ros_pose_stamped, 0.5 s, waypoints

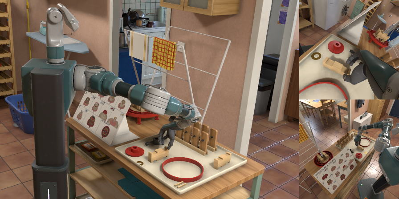R 120 -507 75, -12 16 -98, 79 62 1, 36, tips 15 21 125, 24 72 125, 6 72 125, -10 40 66, -21 39 60. Base. Camera -1501 -371 903, 94 -3 -35, -1 -100 5
pose: {position: {x: 0.1196, y: -0.5071, z: 0.0750}, orientation: {x: -0.435, y: -0.895, z: -0.045, w: 0.087}}
gripper: {position: 0.0362}
thumb: {thumb_x: 0.0148, thumb_y: 0.0211, thumb_z: 0.1248}
index: {index_x: 0.0239, index_y: 0.0724, index_z: 0.1254}
middle: {middle_x: 0.0063, middle_y: 0.0722, middle_z: 0.1253}
ring: {ring_x: -0.0098, ring_y: 0.0402, ring_z: 0.0659}
little: {little_x: -0.0211, little_y: 0.0387, little_z: 0.0600}
base: {forward: 0.0000, left: 0.0000, turn_left: 0.000}

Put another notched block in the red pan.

pose: {position: {x: 0.1195, y: -0.5071, z: 0.0488}, orientation: {x: -0.435, y: -0.895, z: -0.045, w: 0.086}}
gripper: {position: 0.0166}
thumb: {thumb_x: 0.0148, thumb_y: 0.0323, thumb_z: 0.1249}
index: {index_x: 0.0239, index_y: 0.0628, index_z: 0.1254}
middle: {middle_x: 0.0063, middle_y: 0.0626, middle_z: 0.1253}
ring: {ring_x: -0.0097, ring_y: 0.0411, ring_z: 0.0649}
little: {little_x: -0.0209, little_y: 0.0386, little_z: 0.0601}
base: {forward: 0.0000, left: 0.0001, turn_left: 0.000}
